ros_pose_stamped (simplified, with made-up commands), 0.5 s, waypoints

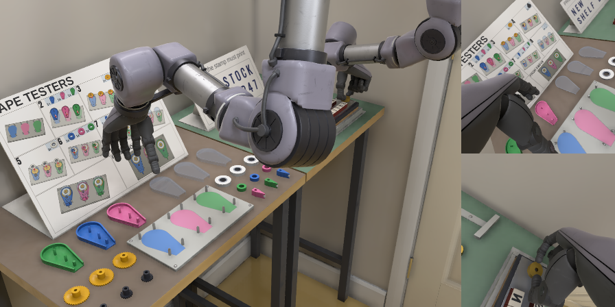R 340 -396 46, -1 11 -99, -2 -99 -11, 11, tips 14 27 109, 22 61 109, 5 44 64, -12 42 57, -27 39 52. L 338 334 167, -19 1 -98, -96 21 19, 96, tips 15 12 123, 26 -105 124, 5 -106 125, -16 -106 122, -40 -102 103. Base. Camera -419 839 708, 61 -60 -51, -71 -70 -2
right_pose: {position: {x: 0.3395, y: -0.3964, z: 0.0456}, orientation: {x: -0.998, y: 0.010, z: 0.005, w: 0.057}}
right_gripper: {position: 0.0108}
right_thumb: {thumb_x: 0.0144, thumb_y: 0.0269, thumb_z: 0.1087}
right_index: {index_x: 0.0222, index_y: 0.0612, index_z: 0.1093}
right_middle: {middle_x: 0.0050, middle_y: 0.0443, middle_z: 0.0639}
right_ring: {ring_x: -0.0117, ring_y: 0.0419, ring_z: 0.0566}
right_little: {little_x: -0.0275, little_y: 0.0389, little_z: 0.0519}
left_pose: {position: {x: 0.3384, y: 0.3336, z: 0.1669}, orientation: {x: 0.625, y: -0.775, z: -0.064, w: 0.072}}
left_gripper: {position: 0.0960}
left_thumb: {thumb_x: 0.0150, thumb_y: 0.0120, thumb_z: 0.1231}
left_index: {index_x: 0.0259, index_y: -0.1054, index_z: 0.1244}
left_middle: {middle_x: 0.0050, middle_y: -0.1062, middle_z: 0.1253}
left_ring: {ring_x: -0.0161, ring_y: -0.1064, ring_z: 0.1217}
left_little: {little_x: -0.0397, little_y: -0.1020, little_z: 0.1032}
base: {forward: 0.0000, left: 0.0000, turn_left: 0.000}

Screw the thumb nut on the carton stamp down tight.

right_pose: {position: {x: 0.3417, y: -0.3911, z: 0.0433}, orientation: {x: -0.856, y: 0.517, z: -0.012, w: 0.031}}
right_gripper: {position: 0.0000}
right_thumb: {thumb_x: 0.0158, thumb_y: 0.0322, thumb_z: 0.1069}
right_index: {index_x: 0.0212, index_y: 0.0556, index_z: 0.1075}
right_middle: {middle_x: 0.0050, middle_y: 0.0444, middle_z: 0.0636}
right_ring: {ring_x: -0.0116, ring_y: 0.0420, ring_z: 0.0562}
right_little: {little_x: -0.0275, little_y: 0.0399, little_z: 0.0509}
left_pose: {position: {x: 0.3383, y: 0.3340, z: 0.1671}, orientation: {x: 0.625, y: -0.775, z: -0.064, w: 0.072}}
